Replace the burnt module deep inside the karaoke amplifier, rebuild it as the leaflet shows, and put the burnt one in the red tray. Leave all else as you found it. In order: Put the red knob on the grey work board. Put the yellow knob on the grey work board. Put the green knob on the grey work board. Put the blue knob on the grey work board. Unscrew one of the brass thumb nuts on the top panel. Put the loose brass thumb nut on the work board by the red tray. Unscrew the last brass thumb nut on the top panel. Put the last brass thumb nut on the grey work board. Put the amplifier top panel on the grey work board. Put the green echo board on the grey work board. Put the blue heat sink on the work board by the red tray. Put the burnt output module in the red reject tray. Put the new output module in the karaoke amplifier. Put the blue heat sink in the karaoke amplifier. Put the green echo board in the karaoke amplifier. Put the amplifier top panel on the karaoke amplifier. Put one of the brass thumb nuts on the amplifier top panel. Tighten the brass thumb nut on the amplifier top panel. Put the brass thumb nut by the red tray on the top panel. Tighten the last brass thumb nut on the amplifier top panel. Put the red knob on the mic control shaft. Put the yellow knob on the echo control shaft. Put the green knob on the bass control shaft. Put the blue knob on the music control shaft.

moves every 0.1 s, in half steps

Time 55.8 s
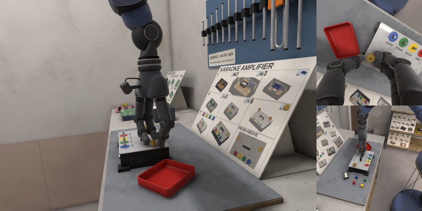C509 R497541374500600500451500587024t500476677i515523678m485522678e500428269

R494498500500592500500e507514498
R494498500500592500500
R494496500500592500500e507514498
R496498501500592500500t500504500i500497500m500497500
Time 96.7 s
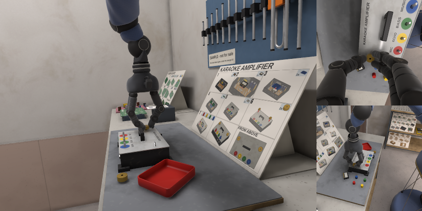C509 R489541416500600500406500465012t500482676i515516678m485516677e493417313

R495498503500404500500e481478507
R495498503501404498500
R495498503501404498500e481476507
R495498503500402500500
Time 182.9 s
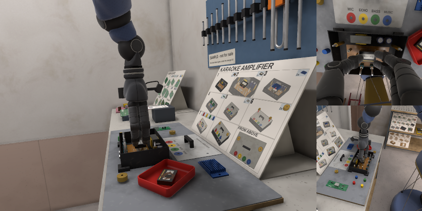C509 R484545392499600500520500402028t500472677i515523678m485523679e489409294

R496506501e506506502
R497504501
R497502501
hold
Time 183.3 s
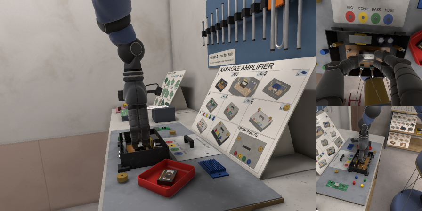C509 R484547392500600500520500402028t500472677i515523678m485523679e489409295

hold
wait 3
R499500502
R499502502500498500500
R497504501
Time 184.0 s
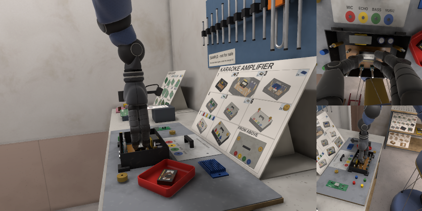C509 R484548393500600500521500402028t500472677i515523678m485523679e489410295

R497506501
R497506501
R497504501
R498504499
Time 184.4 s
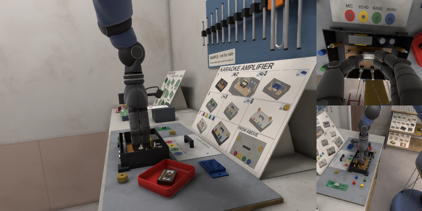C509 R484549393500600500521500402028t500472677i515523678m485523679e490411296

R498504499
R497502501
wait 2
Rt500519493i500487495m500486495
Rt500511496i500494497m500493497
R498498499t500502499i500502499m500502499
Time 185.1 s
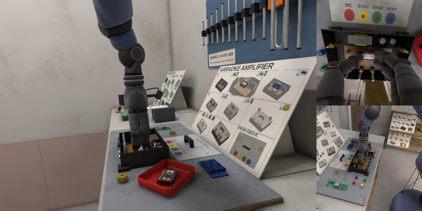C509 R484550393500600500521500402028t500473677i515523678m485523679e491411296

Rt500498500i500504500m500504500
Ri500505500m500505500
R497496501t500498500i500503501
R497486501t500499500m500502500
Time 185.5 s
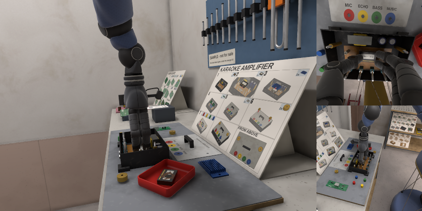C509 R484550393500600500521500402034t500472677i515527678m485527678e491411296

R497474501t500496500i500503500m500503500
R497456501i500503500
R503444499e480474477
R524446483e480478462
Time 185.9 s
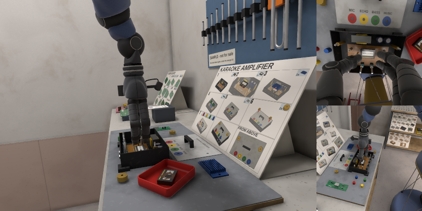C509 R485542392500600500521500402040t500468677i515530678m485530678e487407293

R551458464500500500500e494496446
R571476449e522530431
R579490443e532546431
R583498442e536556434
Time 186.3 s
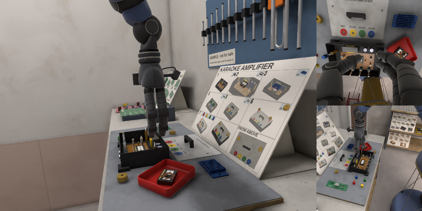C509 R499536382499600501521501402040t500468677i515530678m485530678e489411278

R581500442e527546441
R579502441
R579506443
R576514446
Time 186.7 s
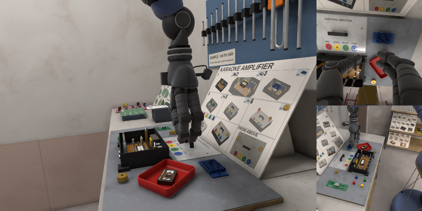C509 R518537369499600501521501402040t500468677i515530678m485530678e493419266

R570524451
R554534462e523546474
R533540475e528554479
R516536488
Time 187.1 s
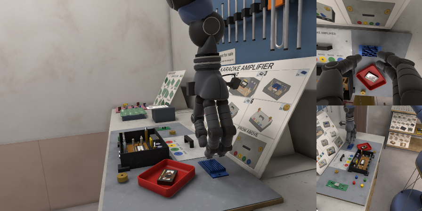C509 R530543361499600501521501402040t500468677i515530678m485530678e497427260

R503524497
R497510501
hold
hold
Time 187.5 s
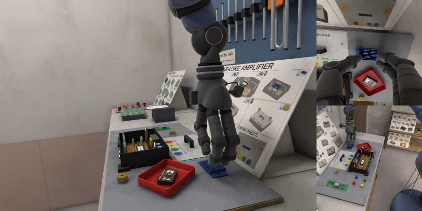C509 R531548359499600500521500402040t500468677i515530678m485530678e499430260

hold
hold
R497502501503500499500
R497506501
R498510499
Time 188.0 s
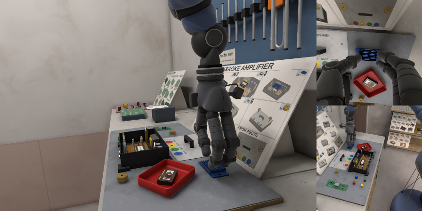C509 R531550359500600501521501402040t500468677i515530678m485530678e499430259

R497512501
R497510501
R497506501
hold
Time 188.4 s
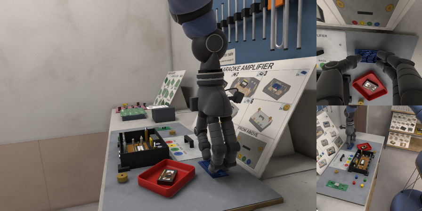C509 R531552360500600501521501402040t500468676i515530678m485530678e500432259

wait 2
Rt500505500i500495500m500494500
hold
Ri500499500m500499500
R497500501t500503499i500497499m500497499
Rt500510496i500492497m500491497
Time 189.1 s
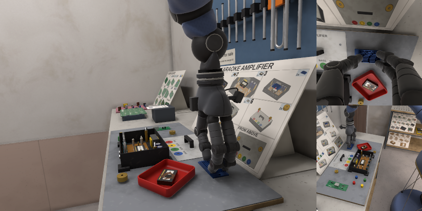C509 R531552360500600501521501402036t500470677i515529678m485529678e500432259

Rt500517494i500486496m500485496
Rt500520493i500485496m500484495
hold
hold
R497500501502500501500
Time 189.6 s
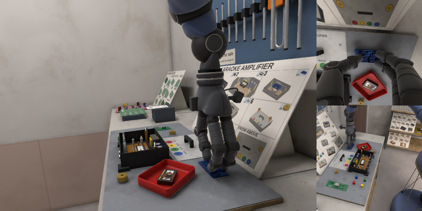C509 R531552360500600501521501402034t500470676i515527678m485527678e500432260

hold
hold
R497490501500500500500
R495476503498500499500
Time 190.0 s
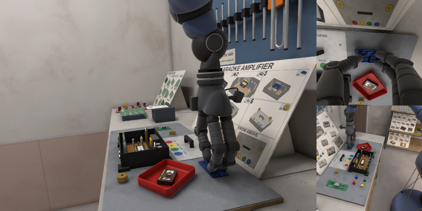C509 R531551360500600501521501402034t500470676i515527678m485527678e499432260

R489458507
R481446513
R461442525e485468514
R442446538
